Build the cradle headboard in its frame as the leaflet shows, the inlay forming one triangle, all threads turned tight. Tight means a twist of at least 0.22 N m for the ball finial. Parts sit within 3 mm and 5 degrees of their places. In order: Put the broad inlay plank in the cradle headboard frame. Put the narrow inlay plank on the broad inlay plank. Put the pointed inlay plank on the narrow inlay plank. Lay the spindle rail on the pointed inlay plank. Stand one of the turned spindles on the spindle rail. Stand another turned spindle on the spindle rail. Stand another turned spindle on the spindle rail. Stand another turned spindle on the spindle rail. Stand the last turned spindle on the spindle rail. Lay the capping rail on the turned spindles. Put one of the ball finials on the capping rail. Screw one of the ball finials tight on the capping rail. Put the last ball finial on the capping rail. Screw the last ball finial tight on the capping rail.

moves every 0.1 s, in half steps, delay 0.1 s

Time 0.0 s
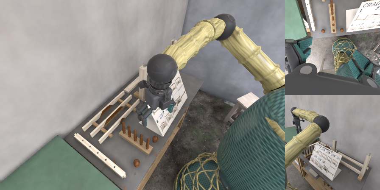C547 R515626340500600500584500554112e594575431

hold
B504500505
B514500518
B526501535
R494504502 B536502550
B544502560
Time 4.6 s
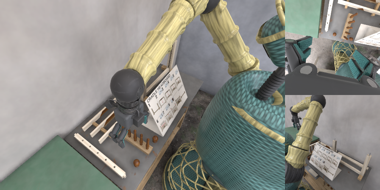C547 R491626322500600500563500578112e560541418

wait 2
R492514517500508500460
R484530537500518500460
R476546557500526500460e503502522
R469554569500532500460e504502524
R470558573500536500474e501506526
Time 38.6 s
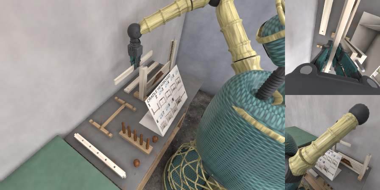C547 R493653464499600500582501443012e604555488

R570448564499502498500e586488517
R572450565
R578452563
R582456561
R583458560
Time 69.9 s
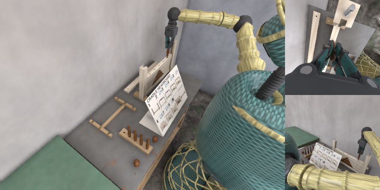C547 R555653525500600500582500443010e674607518

R499510498
R499508498
R499508498
R499510498
R500510500
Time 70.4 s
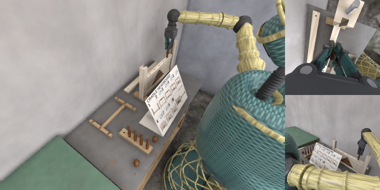C547 R554656524500600500583500444010e675607519

R500508500
R499508498
R499508498
hold
hold
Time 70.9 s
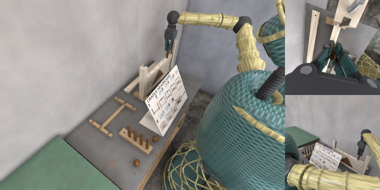C547 R554658525500600500583500444010e675608519

R499500498500500500524
hold
R499498498
R500492500
R500470500
R498446494
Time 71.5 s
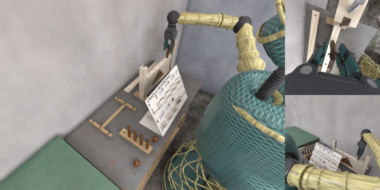C547 R554656525500600500583500444034e675607518

R492428477500496500500
R484426455500488500500
R474446429500480500500
R466472407499474498500e462478501
R462492398499472498500e456482503
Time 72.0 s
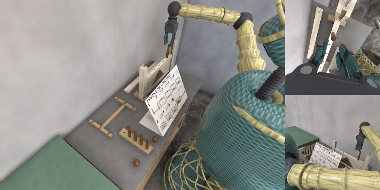C547 R550640513499600500588501453034e669600518

R460506394500472500500e453482502
R460512394500472500500e448482501
R460516394499472498500e441482501
R459518395497470499500e438484501
R459518395498470501500e434484499
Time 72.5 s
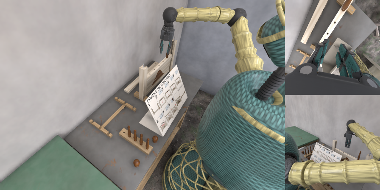C547 R540643485501600501598499478034e653594518

R460518397498472501500e427484496
R457520396498472501500e422484495
R454524399498472501500e414486490
R452524400498470501500e409488486
R450522401498470501500e405490484
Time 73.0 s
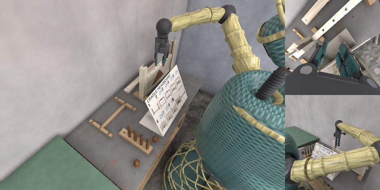C547 R529648457500600501600500505034e631590515

R449524402498472501500e399492479
R445526404500472500500e400492476
R444526405500470500500e395496469
R442526406498472501500e396502467
R440526408498472501500e395508462
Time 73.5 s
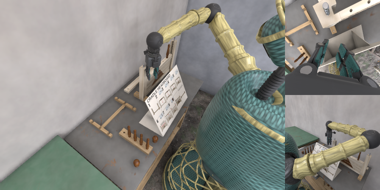C547 R515655431501600501595499532034e603587508

R441528409498472501500
R441530409498472501500
R443530408498472501500
R444532405498472501500
R448534405498472501500
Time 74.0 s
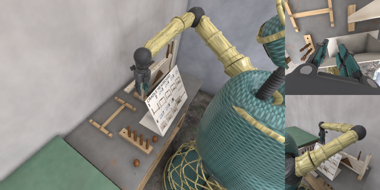C547 R500663406501600501583499556034e575590494

R452536404499472503500
R457536404499474503500
R460538401498474501500
R462544405498474501500e422534434
R467546411499476503500e432534438
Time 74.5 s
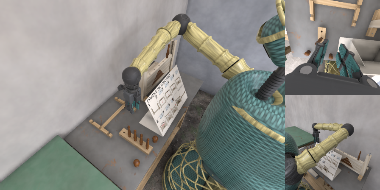C547 R488672379501600500566499575034e552596476

R478542435499484503500e449532452
R485536460500490500500e468524471
R493520483
R499508496498498501500
R500500500
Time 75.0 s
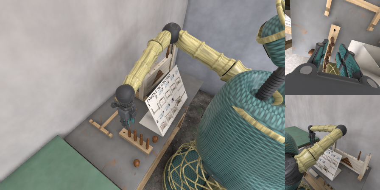C547 R484681367501600501557499582034e544601468

hold
hold
hold
hold
R499500503
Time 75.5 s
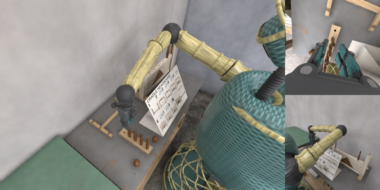C547 R484681367500600500557500582034e545601468

hold
R500500500
hold
hold
R500522500
R500548500
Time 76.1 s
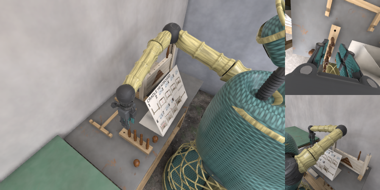C547 R484683367500600500557500582034e544602469

R500564500
R500566500
R502558499
R502546499
R502524499
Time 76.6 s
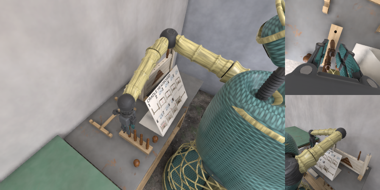C547 R484699367501600500557500582034e542610468

R502508499
R500500500
R500500500501500502466
hold
R500498500500500500500
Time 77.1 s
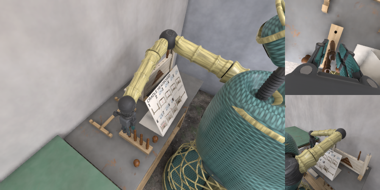C547 R484700367500600500557500582020e541610468

R500498500
hold
hold
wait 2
R500472500
R502442503500502500500
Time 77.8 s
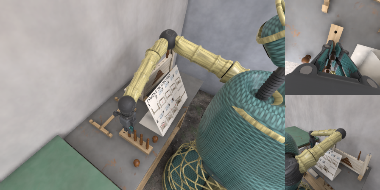C547 R484698367500600500557500582010e542609468

R511434527500510500500
R519440557500518500500
R526446579499524498500
R532450587499526498500
R536452589502528499500
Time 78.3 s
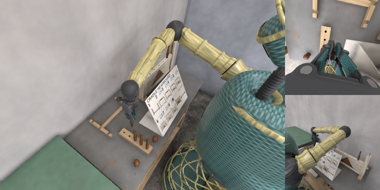C547 R488683380500600500568500573010e551601477

R539454590502530499500e576478562
R539456590502530499500e579480560
R541460590501530497500
R545462588501530497500
R546462590500530500500
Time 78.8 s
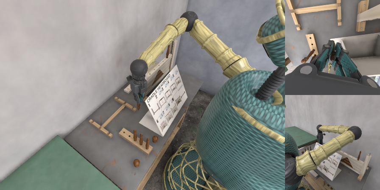C547 R500670407500600500587500549010e578593497

R549462590500530500500
R550462589501530497500
R552466588501528497500
R549468587502528499500
R550468589502530499500e597498533
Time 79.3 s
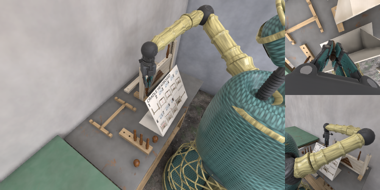C547 R513660431500600500597500524010e605588509

R549468590502530499500e595504530
R547472591501530497500
R548472593501530497500
R546474594502530499500
R545476595500530500500
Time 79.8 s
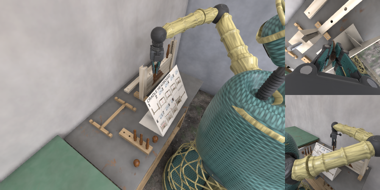C547 R526652456500600500600500495010e631590516

R543478596500530500500
R540480599502530499500
R538484600502530499500e569520506
R536488601502530499500e564524505
R535492602502530499500e560520503
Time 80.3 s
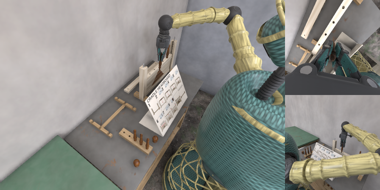C547 R537648483500600499595500468010e653595518

R532494601502530499500e552518501
R528498599502528499500
R526502593502526499500
R519510571502520499500
R512516547502514499500
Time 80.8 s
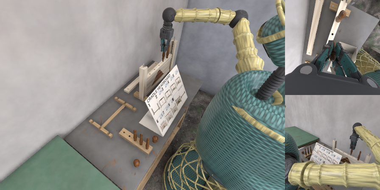C547 R544647507500600499585500447010e663598518

R503510522
R499502506
hold
hold
hold
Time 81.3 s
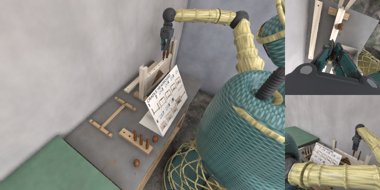C547 R545649511500600500583500444010e665600518

hold
R499502498
R499506498
R499510498
R502510499
R502510499
R499510498
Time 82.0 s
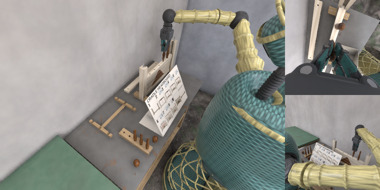C547 R545651511500600500583499444010e665600518

R499510498
R499508498
R500508500
R500510500
R499510498
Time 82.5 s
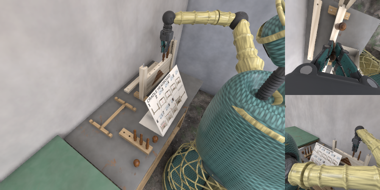C547 R545654511500600500583500444010e665601519

R499510498
R499508498
R501508497
R501508497
R500508500
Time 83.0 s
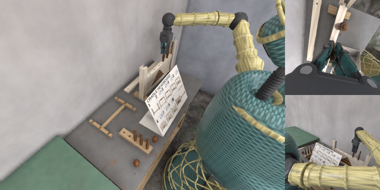C547 R545657511500600500583499444010e665602519

hold
hold
hold
hold
R499500498500502500524
hold
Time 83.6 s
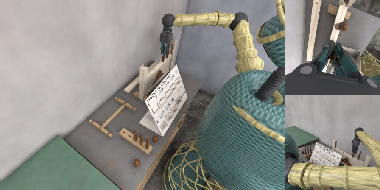C547 R545658511500600500583500443011e665602519

R499498498
R499492498
R500470500
R499446496500498500500
R490430478500492500500e488478496
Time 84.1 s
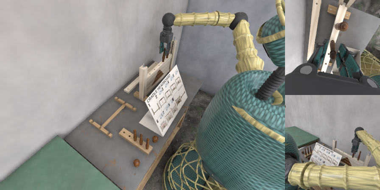C547 R545654511500600500582500443034e665600518

R477430455502486499500e471470496
R463450431502480499500e456468496
R455472412500474500500
R454486403500470500500
R455494400500470500500
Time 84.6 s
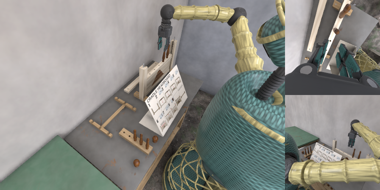C547 R537640495500600500591500459034e653592517

R456500399500470500500
R458502398498470501500e433484494
R459504400498472501500e430486492
R461506399497472499500e427484489
R462504398497470499500e425482485
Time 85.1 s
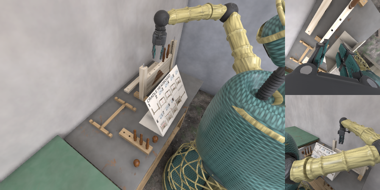C547 R526641467500600501599500485034e634586514

R466506395500470500500e424482484
R466508395500472500500e422484480
R465508398498472501500e419488477
R465508398498472501500
R467510397498470501500
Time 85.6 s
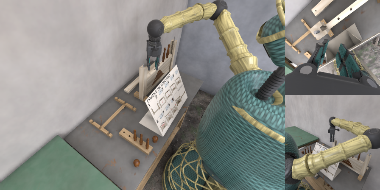C547 R517642439500600501599499513034e612581508

R467512397498470501500
R467512397498470501500
R467516397500472500500
R467520397500472500500
R466522400498470501500e411510454
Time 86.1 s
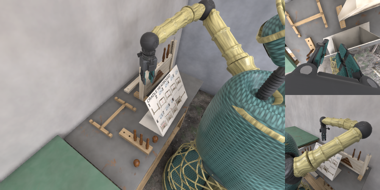C547 R508646411501600501592499540034e588578496

R467524401498470501500e414516454
R467530401498470501500
R469534400498470501500
R470540402498470501500
R472546408500470500500
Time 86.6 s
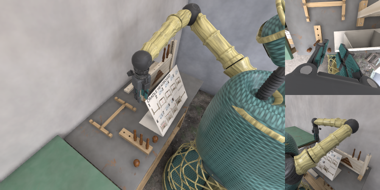C547 R500654384500600501577499564034e564583481

R475556416500472500500
R477566419498474501500
R481576436498478501500
R486580454498484501500
R492570474498490501500
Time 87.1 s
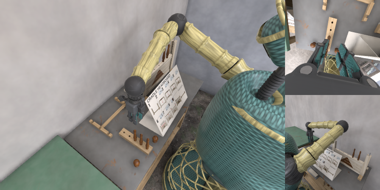C547 R494672363501600501559499580034e547593467

R497554488
R499528498
R501508502
hold
hold
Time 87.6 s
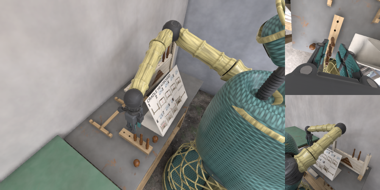C547 R493681361501600500557500582034e544597466

R500522500
R500548500
R500564500
R498566501
R500558500
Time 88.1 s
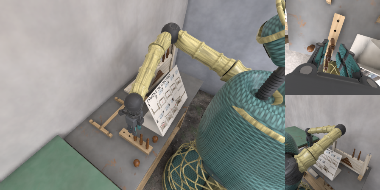C547 R493692360501600500557500582034e542603465

R500544500
R500526500
hold
hold
R500498500501500502466
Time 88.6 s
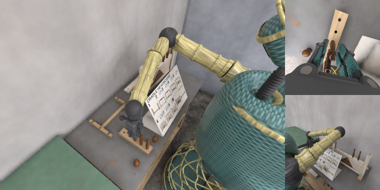C547 R493700361500600500557500582034e541606465

R500500500
R500500500500500500500
hold
R500500500
hold
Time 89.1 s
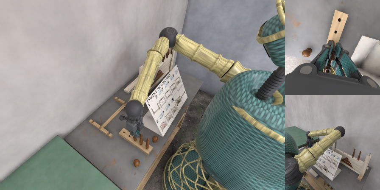C547 R493700361500600500557500582010e541606465

hold
R500470500
R501442504500502500500
R497434531500510500500
R492442560500520500500
R494446584499528498500e553478558
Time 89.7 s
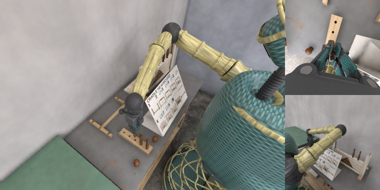C547 R492687367500600500563500577010e547599470

R498450593500530500500
R503452597502532499500
R510454594502534499500
R520456595500534500500
R528456595500534500500
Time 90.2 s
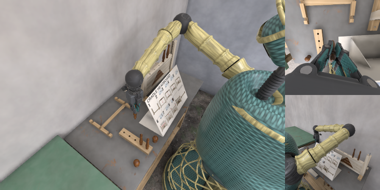C547 R493675390500600500582500557010e561593484

R536456594502534499500
R543458589501532497500
R546460587501532497500
R549462587502532499500
R551462586502532499500e596488542
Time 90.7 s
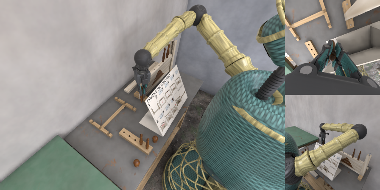C547 R505663418500600500596500526010e590585501

R552464588502532499500
R552466588502532499500
R550466589499532498500
R549470590499530498500
R547472591502530499500
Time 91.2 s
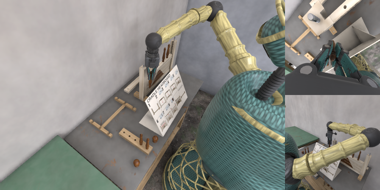C547 R519654442500600499600500497010e618584511

R545476595502532499500
R541478597502532499500e585514520
R538480600502530499500e579518517
R534484600502530499500e570516511
R529488601502530499500
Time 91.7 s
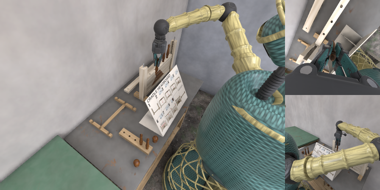C547 R530648469500600499595500468010e641588516

R525492601502528499500
R522496601502528499500
R519502596502526499500
R513508573502520499500
R508514548502514499500
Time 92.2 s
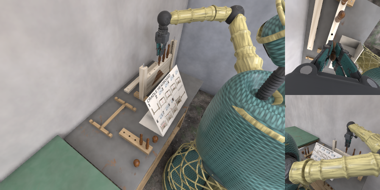C547 R536648495500600499584499446010e654592517

R502510521
R499502506
hold
hold
hold
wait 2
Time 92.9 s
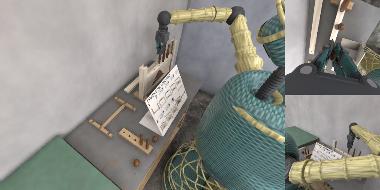C547 R536649498500600500582500443010e655593517

R499498496
hold
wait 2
R499502498
R499508498
R500510500
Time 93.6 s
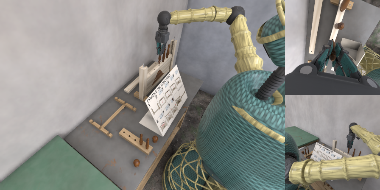C547 R536650497501600500582499443010e654593517

R500510500
R499510498
R499510498
R500510500
R500510500
